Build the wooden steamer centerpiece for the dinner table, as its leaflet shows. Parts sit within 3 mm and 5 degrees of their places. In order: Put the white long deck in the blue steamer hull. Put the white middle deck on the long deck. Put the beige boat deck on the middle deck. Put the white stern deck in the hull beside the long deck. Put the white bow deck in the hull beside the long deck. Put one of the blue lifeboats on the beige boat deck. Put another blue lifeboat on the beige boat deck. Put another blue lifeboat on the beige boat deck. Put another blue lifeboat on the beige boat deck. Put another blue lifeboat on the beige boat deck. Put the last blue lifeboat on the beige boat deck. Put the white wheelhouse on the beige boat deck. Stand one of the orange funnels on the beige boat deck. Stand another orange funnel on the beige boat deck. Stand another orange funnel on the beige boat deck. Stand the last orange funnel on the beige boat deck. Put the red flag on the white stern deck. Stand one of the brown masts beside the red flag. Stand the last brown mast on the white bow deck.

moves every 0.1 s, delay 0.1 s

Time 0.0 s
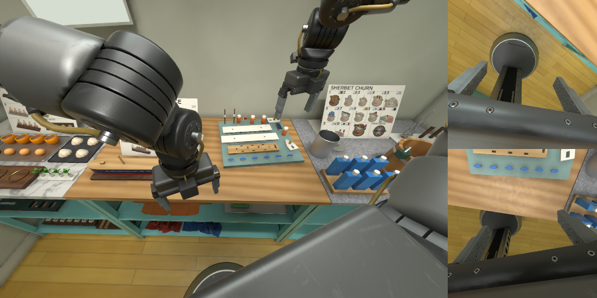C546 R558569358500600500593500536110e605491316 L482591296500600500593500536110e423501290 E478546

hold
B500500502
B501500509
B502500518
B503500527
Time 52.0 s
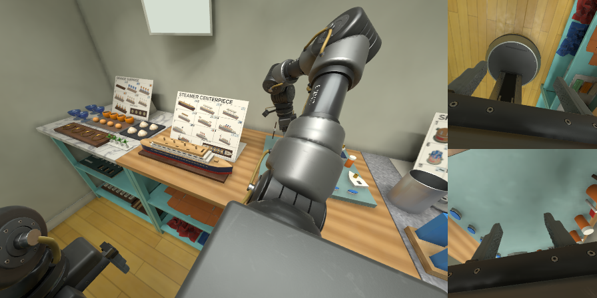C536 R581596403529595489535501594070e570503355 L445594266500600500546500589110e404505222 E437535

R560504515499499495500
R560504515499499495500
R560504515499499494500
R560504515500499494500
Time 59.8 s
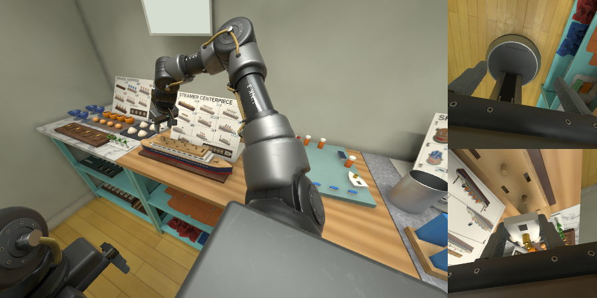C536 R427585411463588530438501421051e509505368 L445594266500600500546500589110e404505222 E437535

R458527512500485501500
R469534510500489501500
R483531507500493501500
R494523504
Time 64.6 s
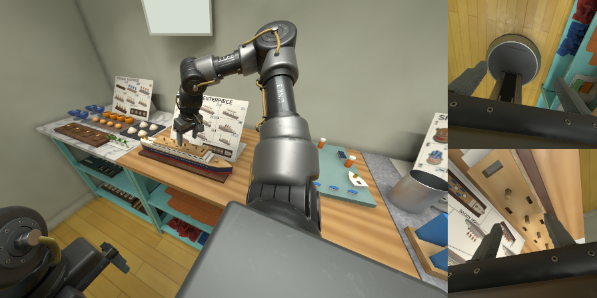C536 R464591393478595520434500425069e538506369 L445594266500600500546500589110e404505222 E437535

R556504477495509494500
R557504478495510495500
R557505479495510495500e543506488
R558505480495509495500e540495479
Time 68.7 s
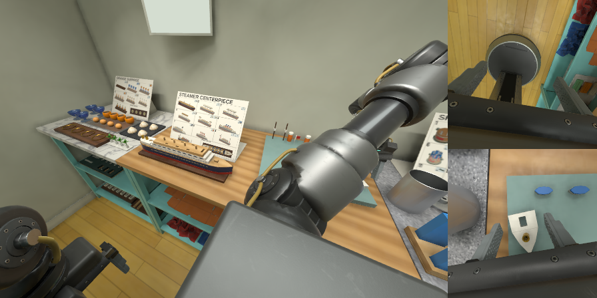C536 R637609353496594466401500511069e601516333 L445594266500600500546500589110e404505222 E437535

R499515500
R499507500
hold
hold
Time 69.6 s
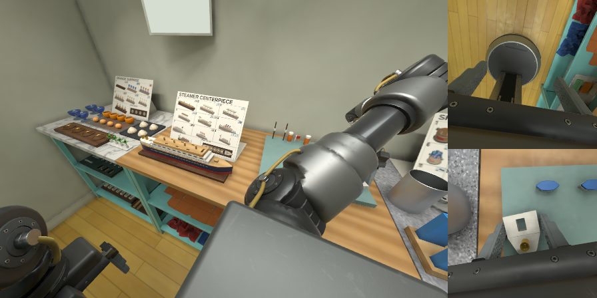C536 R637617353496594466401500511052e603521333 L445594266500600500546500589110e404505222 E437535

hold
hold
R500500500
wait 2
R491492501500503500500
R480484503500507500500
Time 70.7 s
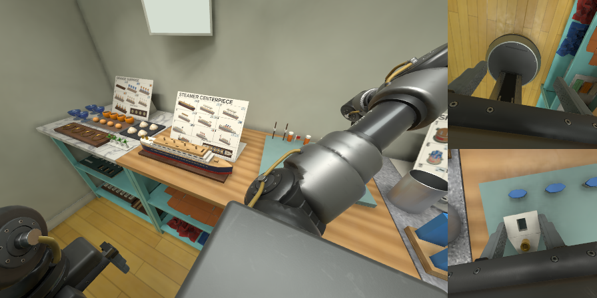C536 R624611355491594467404501527051e603515329 L445594266500600500546500589110e404505223 E437535

R447494508500520501500e501493488
R447495508500520501500
R446495508500520501500
R447495508500520501500
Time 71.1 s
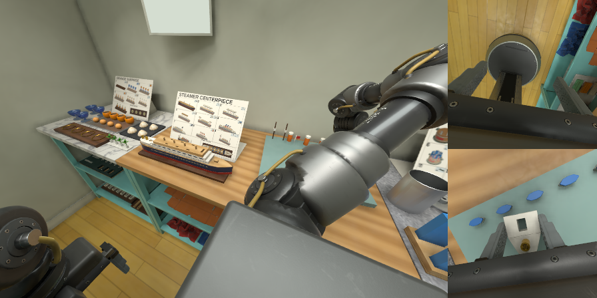C536 R603609359483594471415501552051e603512324 L445594266500600500546500589110e404505222 E437535

R448495509500519501500
R447496509500519501500
R448496509500520501500
R447496509500520501500
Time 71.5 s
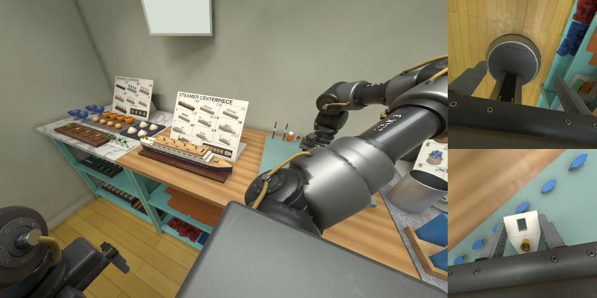C536 R582607362476594477432500573051e607516320 L445594266500600500546500589110e404505222 E437535

R448495509500519501500
R448495509500519501500
R448495509500520501500
R448496509500520501500
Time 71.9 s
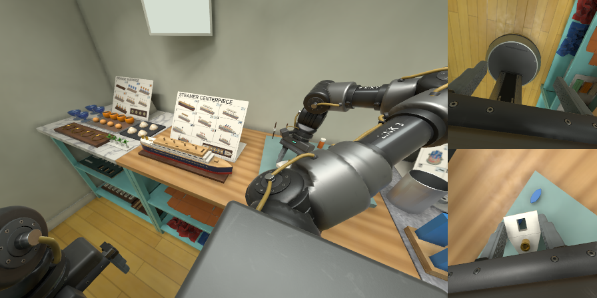C536 R561605366470594485455500589051e609522322 L445594266500600500546500589110e404505222 E437535

R449496509500519501500e496515522
R449495509500519501500e492514527
R448495509500519500500e487510532
R449495509500520500500e483507534
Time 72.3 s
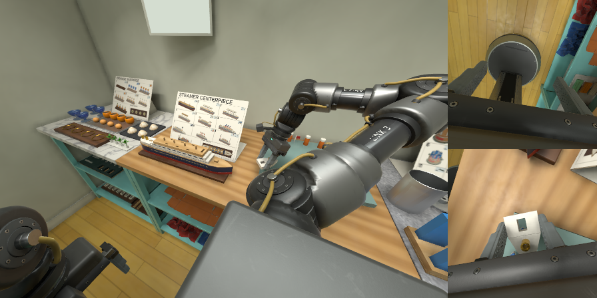C536 R539603370467594494481500598051e607528331 L445594266500600500546500589110e404505223 E437535

R449496509500520500500
R450496509500519501500
R450496508500519501500
R450496509500519501500
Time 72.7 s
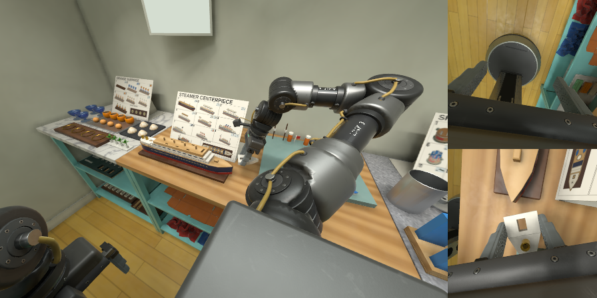C536 R519601374466594503509500600051e598530347 L445594266500600500546500589110e404505223 E437535

R453498508500519500500e459507542
R457501507500517500500e458502536
R468504505500513500500e466498525
R479505503500508501500e478497514
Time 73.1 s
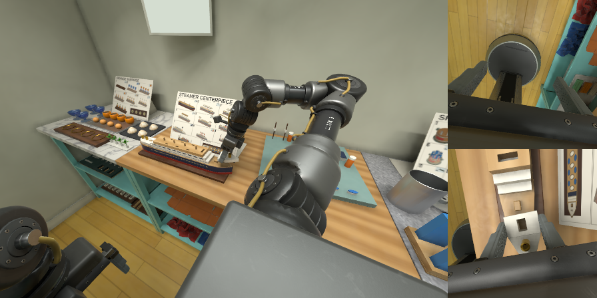C536 R499601377468594512534500594051e582533364 L445594266500600500546500589110e404505222 E437535

R491502502e490497505
R497500500e497498501
R500499500
hold
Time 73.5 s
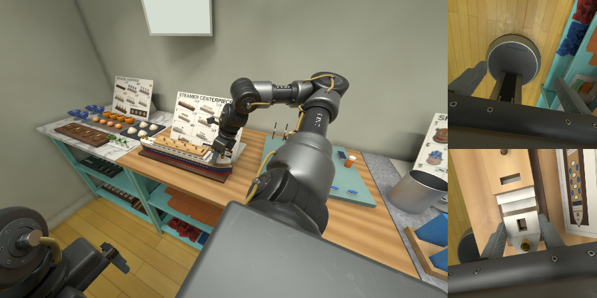C536 R494602379468594514541500591051e576532368 L445595266500600500546500589110e404505223 E437535

hold
R500500500
R500502500500499499500
R500503499
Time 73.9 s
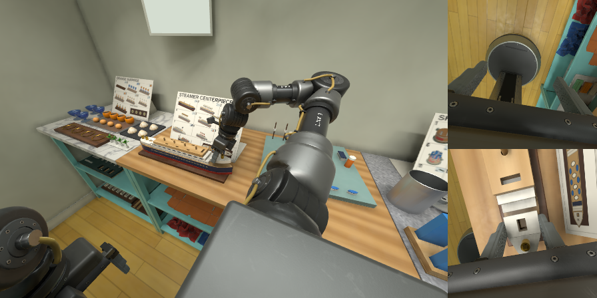C536 R494602379468594514541500591051e576532367 L445594266500600500546500589110e404505223 E437535

R500504499
R500505500
R500505500
R500504500
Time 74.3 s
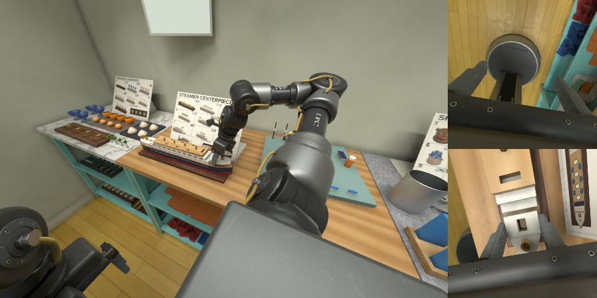C536 R494604379469594514540500592051e576533368 L445594266500600500546500589110e404505223 E437535

R501505499
R501505499
R500504500
hold
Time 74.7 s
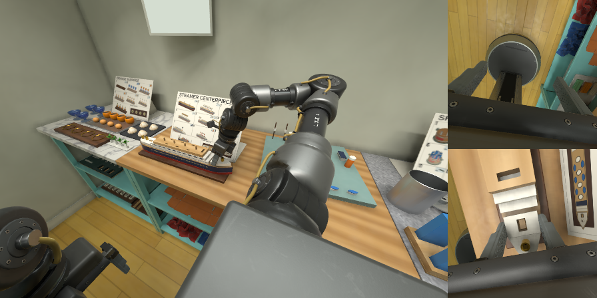C536 R494606379469594514540500592051e576533368 L445594266500600500546500589110e404505223 E437535

R500501500
hold
hold
R500500499500500500513
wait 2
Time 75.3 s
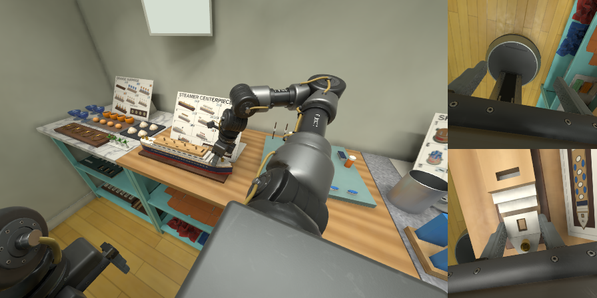C536 R494607379469594514540500592052e576534368 L445594266500600500546500589110e404505222 E437535

hold
R500495500
R500488500
R500482500e500489496
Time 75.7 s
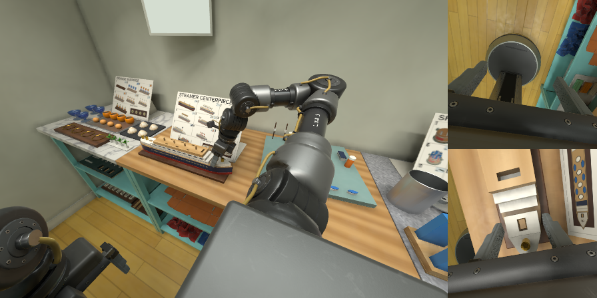C536 R494606378469594514540500592064e576534368 L445594266500600500546500589110e404505222 E437535

R500480500e500479492
R508482498500499499464e506475486
R523486495499499498500e519479478
R538493493499498497500
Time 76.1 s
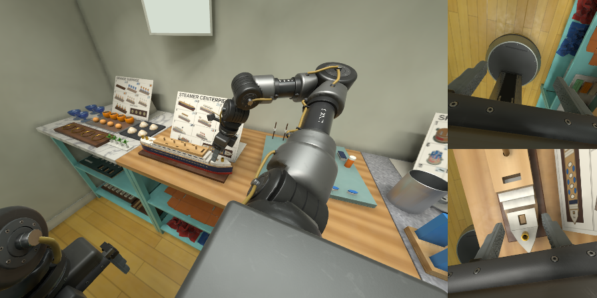C536 R496598378470594513539500592055e577526365 L445594266500600500546500589110e404505222 E437535

R550501490498497496500
R555508489498497495500
R556510489498497495500
R556511489498497495500
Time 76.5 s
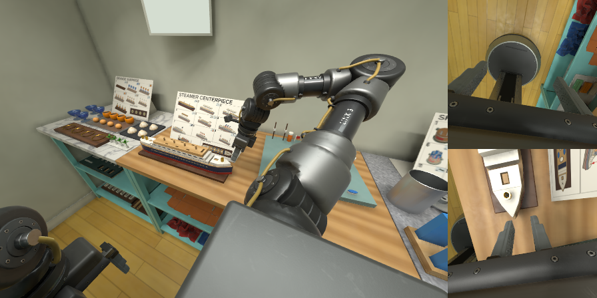C536 R516599374475596510536500593028e590521351 L444594266500600500546500589110e404505222 E437535

R556512490498497495500
R554512490498498495500
R551511490498498495500
R543509492499498496500
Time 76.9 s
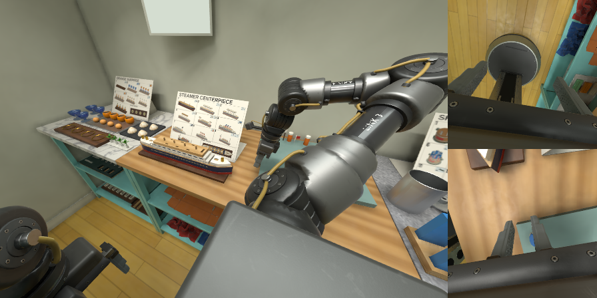C536 R539604370480598507532500595028e602519335 L445594266500600500546500589110e404505222 E437535

R530506494499498497500
R518503497
R507501499
R501501500500500499500
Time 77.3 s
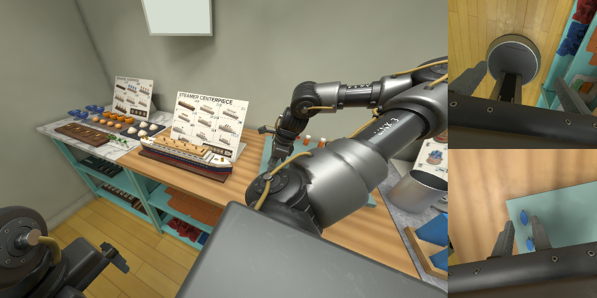C536 R550606368483598505530500595028e606519326 L445594266500600500546500589110e404505222 E437535

hold
hold
R501508500
R501516500500501500500
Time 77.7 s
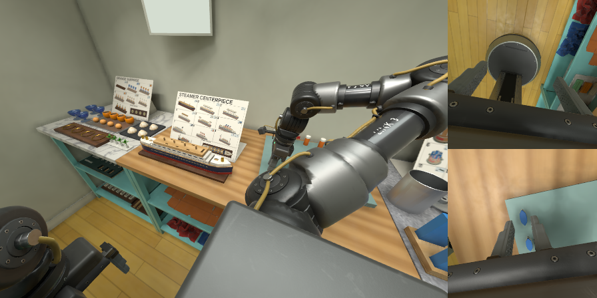C536 R550607368484599505530500595028e606519326 L445594266500600500546500589110e404505222 E437535

R500521500
R500520500
R500515500
R500510500
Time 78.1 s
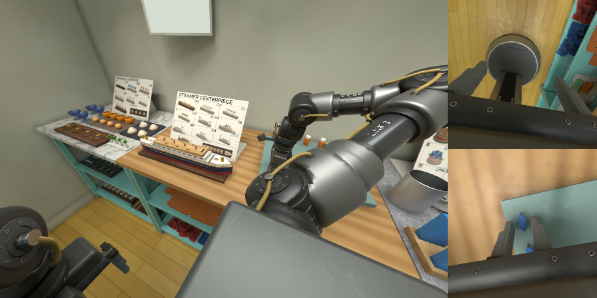C536 R550615368484599505531500595028e607523328 L445594266500600500546500589110e404505222 E437535

R500505499
hold
R500500500
R500500500500500500478
hold
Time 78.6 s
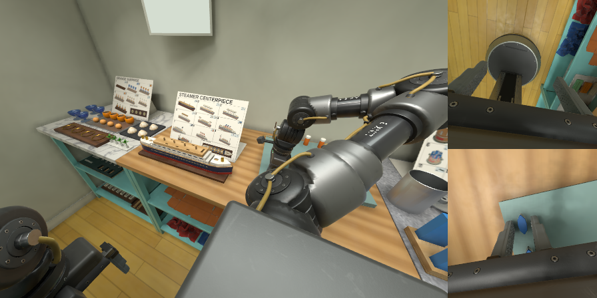C536 R550617368484599505531500595028e607525330 L445594266500600500546500589110e404505222 E437535

hold
hold
hold
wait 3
R500491500
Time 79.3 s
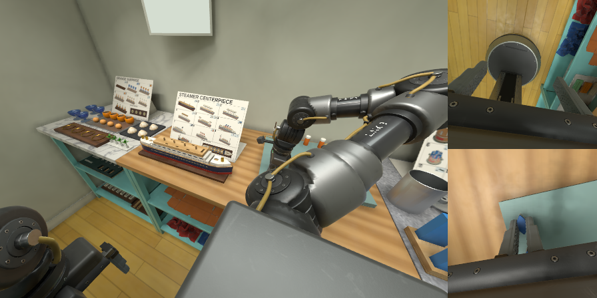C536 R550617368484599505531500595013e607525330 L445594266500600500546500589110e404505222 E437535

R498481501e499492495
R490471505500501500500e494487501
R479466511
R467469519500501500500
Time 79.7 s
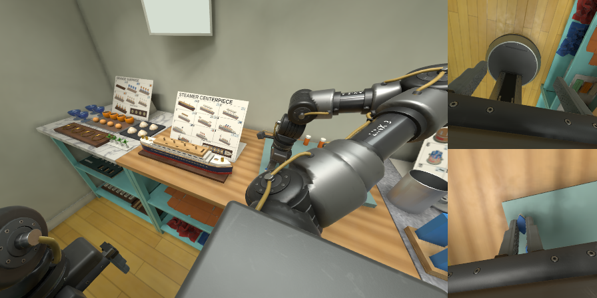C536 R549610369484599505531500595013e606522329 L445594266500600500546500589110e404505223 E437535

R458476524500501500500
R453484526500501500500
R450488526500501500500
R450490524
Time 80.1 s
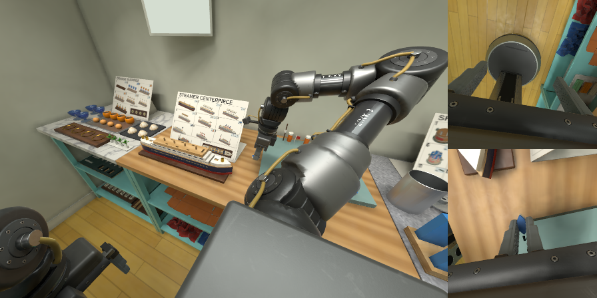C536 R533600378485599506533500594013e596517342 L445595266500600500546500589110e404505223 E437535

R449490523500502501500e459498538
R449491521e456491531
R448490519501502500500e454491528
R447490518e452492525
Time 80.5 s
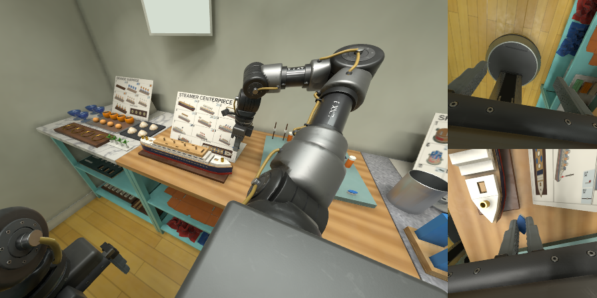C536 R513596387485599505535500594013e579516358 L445595266500600500546500589110e404505222 E437535

R447490517501501501500e451488519
R446490516500501501500
R446489515500501501500
R446489515500501501500
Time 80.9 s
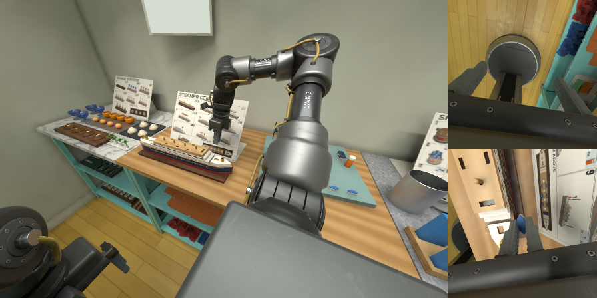C536 R491592394485599506537500593013e558510367 L445594266500600500546500589110e404505222 E437535

R446490514501501501500
R446490514501502501500
R445491514
R445493514
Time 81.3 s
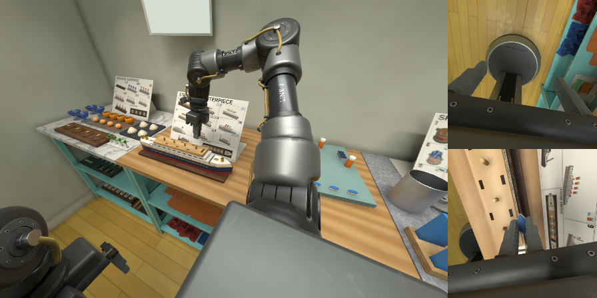C536 R469588400485599506539500592013e534504368 L445594266500600500546500589110e404505222 E437535

R446497514501501500500
R450503513
R457510512501501501500
R471514508
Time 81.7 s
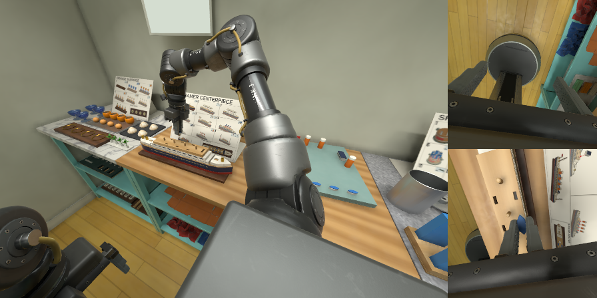C536 R447587406486599506540500591013e510504367 L445594266500600500546500589110e404505223 E437535

R486515505
R496509502
hold
hold
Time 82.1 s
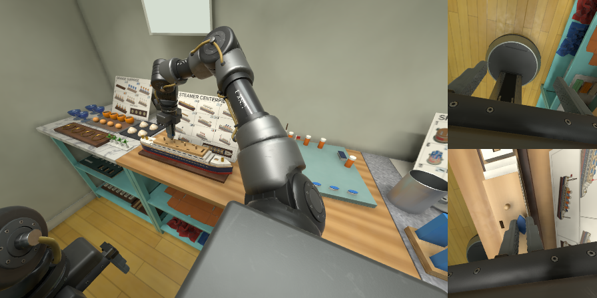C536 R439593408485599507541500591013e502509368 L445594266500600500546500589110e404505222 E437535

hold
hold
R500500500
R501502500500500499500
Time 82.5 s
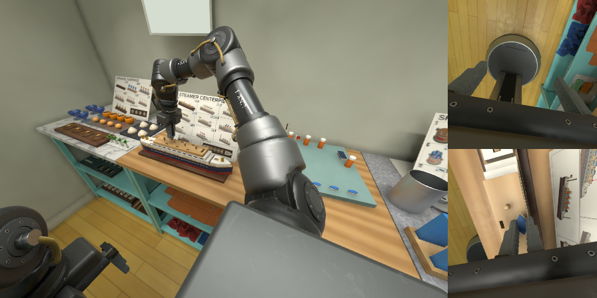C536 R439593408484599507541500591013e502508368 L445594266500600500546500589110e404505222 E437535

R501503500
R500504500
R500504500
R500505499
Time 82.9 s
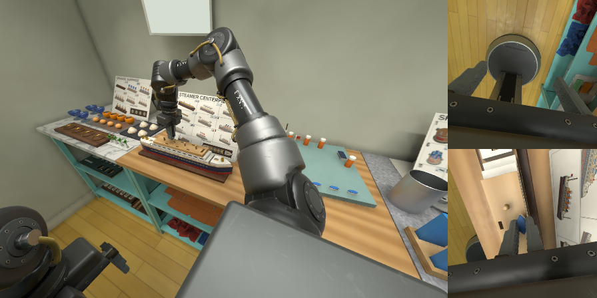C536 R439594409485599507541500591013e502509368 L445594266500600500546500589110e404505222 E437535

R500505499
R500504499
R500502500
hold
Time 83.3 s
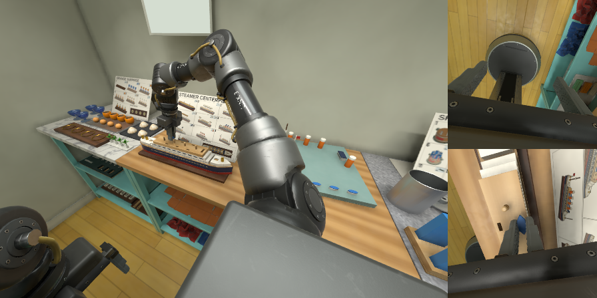C536 R439596408485599507541500591013e502510369 L445594266500600500546500589110e404505222 E437535

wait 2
R500500500500499500511
hold
R500500500500500500500
hold
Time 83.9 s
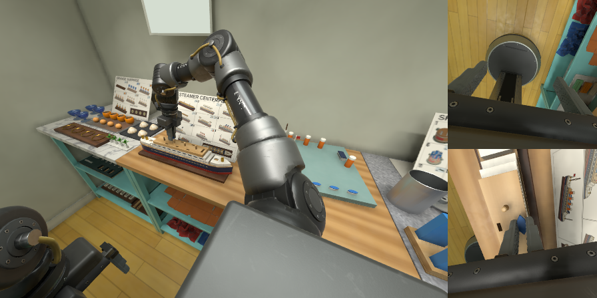C536 R439596409485599507540500592018e501510369 L445594266500600500546500589110e404505222 E437535

hold
hold
R501496499
R501488499
R505479498500500500504
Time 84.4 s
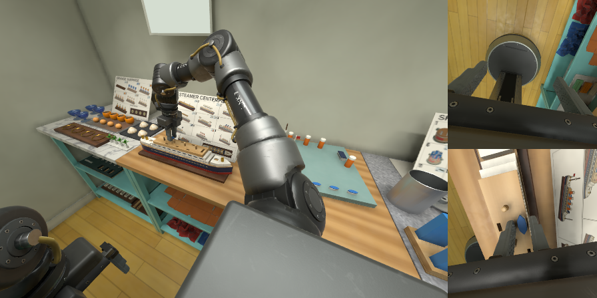C536 R439596408485599507540500592024e502510368 L445594266500600500546500589110e404505222 E437535

R514473494
R528476490500499500500
R542485485
R551495483500499500500
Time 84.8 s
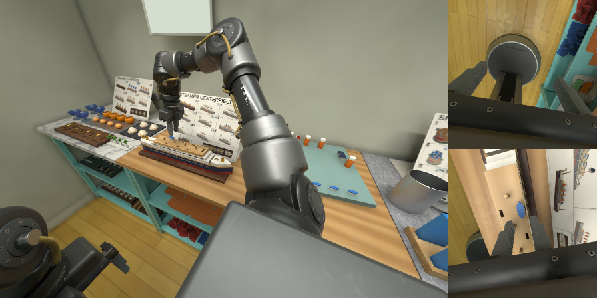C536 R445587406485599507540500592028e509504367 L445594266500600500546500589110e404505223 E437535

R553502481
R553507481500499500500
R553509481499498499500
R553510481
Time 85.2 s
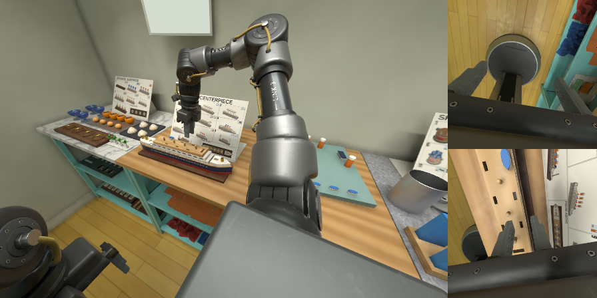C536 R466586399484598507539499592028e533503368 L445594266500600500546500589110e404505222 E437535

R553510482500499499500
R553511482500499500500
R552511481e553517490
R553511481500499499500e550512483
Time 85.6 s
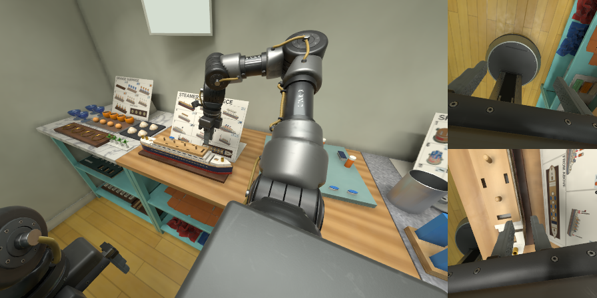C536 R488590391484598507537500593028e557511368 L445594266500600500546500589110e404505222 E437535

R553510481500499499500e548511479
R553510481499499499500e547510475
R553510481499499499500e545503468
R554511481500499499500
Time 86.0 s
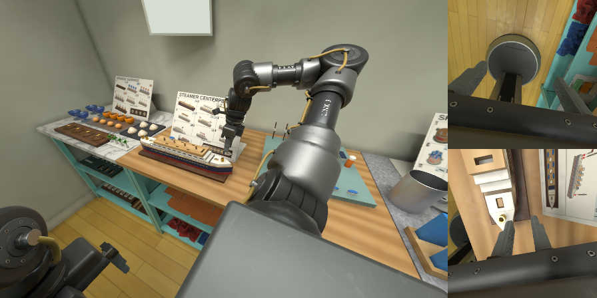C536 R509595383484598506535500594028e578517359 L445594266500600500546500589110e404505222 E437535

R554510481500499499500
R553509481500499499500
R553510481e537507457
R552510481499499500500e535510456
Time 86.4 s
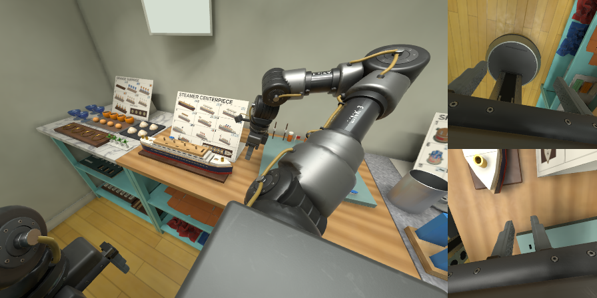C536 R531599375484599506533499594028e595516342 L445594266500600500546500589110e404505222 E437535

R552510482499498500500e530508454
R551510482e525505454
R547509482500499499500e520506457
R539507485
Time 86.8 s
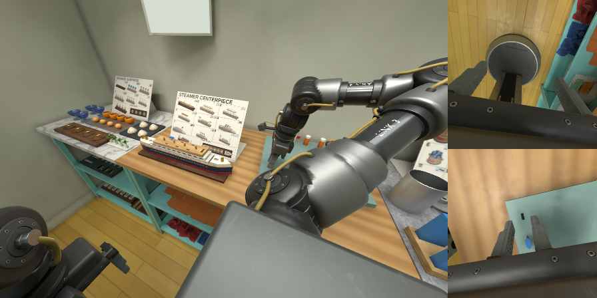C536 R552604368483598505531500595028e608520323 L445594266500600500546500589110e404505222 E437535

R528505490
R516503495
R507501498
hold
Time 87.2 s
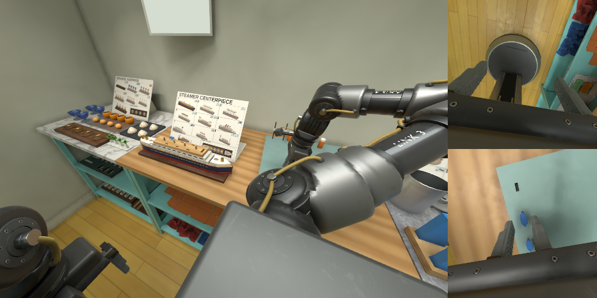C536 R564606363484599505531500595028e612522312 L445594266500600500546500589110e404505222 E437535

hold
hold
R500508500
R500517500
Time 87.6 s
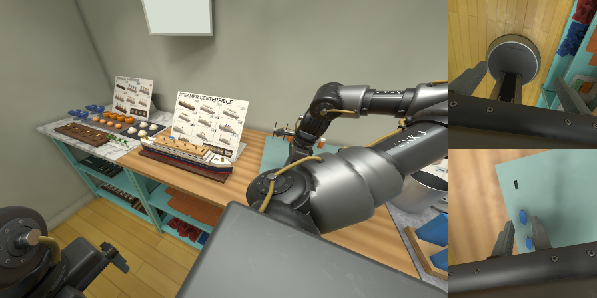C536 R565606363484599505531500595028e612522312 L445594266500600500546500589110e404505222 E437535

R500522500
R500521500
R500517500
R500511500
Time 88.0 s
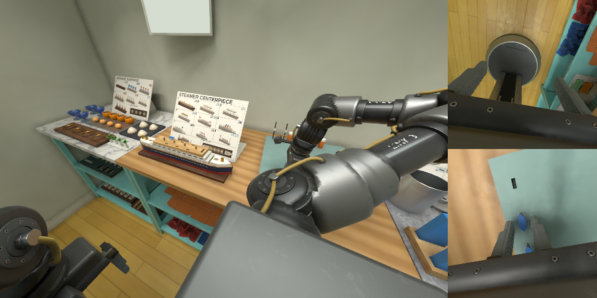C536 R565615363484599505531500595028e613527314 L445594266500600500546500589110e404505222 E437535

hold
R500501499
hold
R500500500500500500479
R500500500
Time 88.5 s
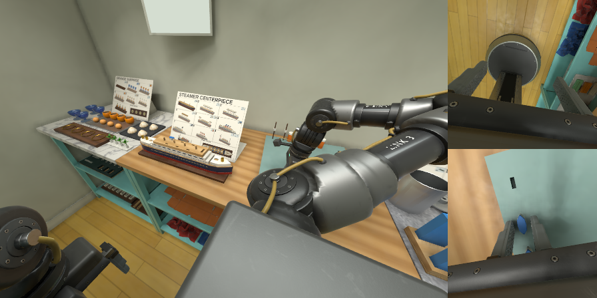C536 R565617363484599505531500595028e614529315 L445594266500600500546500589110e404505222 E437535

hold
hold
hold
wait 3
R499491500
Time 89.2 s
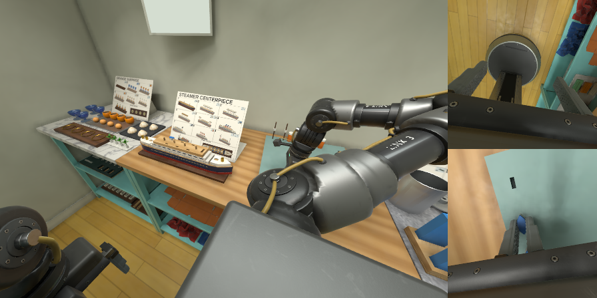C536 R565617363484599505531500595013e614529315 L445594266500600500546500589110e404505222 E437535

R495482502
R482476510
R467476518500501500500e486488529
R456479523
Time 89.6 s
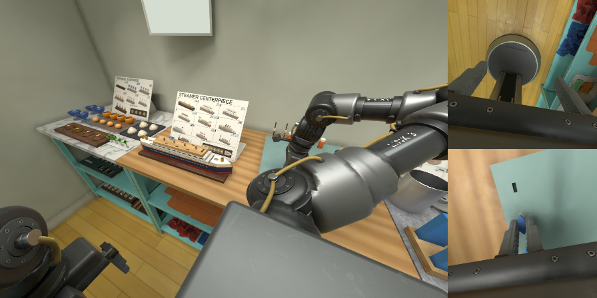C536 R562611365484599505531500595013e612525317 L444594266500600500546500589110e404505223 E437535

R450483524500501501500
R447485521500501501500
R445485518500502501500
R445485516
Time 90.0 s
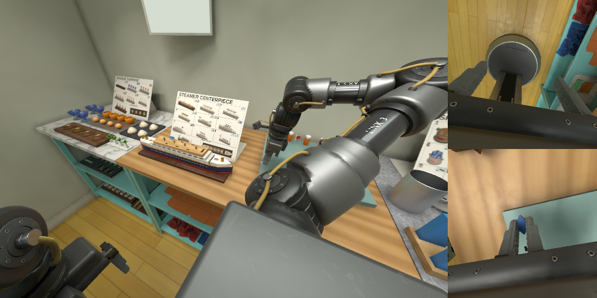C536 R543603374484599505532500595013e602521334 L445594266500600500546500589110e404505222 E437535

R445485515500501500500e462488540
R445486514500501500500e459487537
R444485513
R444485512501501501500
